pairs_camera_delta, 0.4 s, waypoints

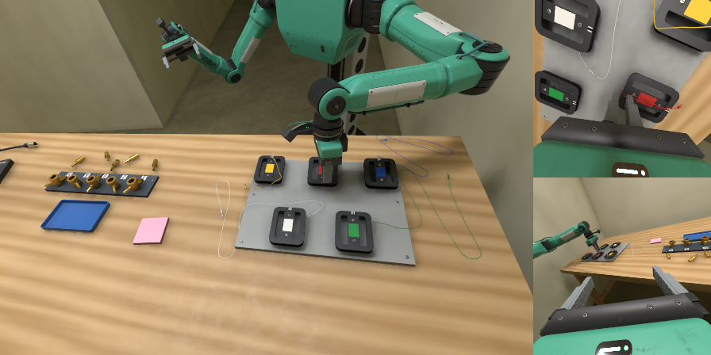R -305 -429 988, 38 75 -54, -90 43 -3, 110. L 154 -6 691, 12 77 63, -1 -63 77, 13. Camera 586, -13 -66 -74

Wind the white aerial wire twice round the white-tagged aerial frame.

R: position x=+0 y=+0 z=+0 rotation rx=-0.1 ry=+0.0 rz=+0.0 | L: position x=-5 y=-35 z=-21 rotation rx=+0.0 ry=-0.1 rz=-0.2 grip=+3
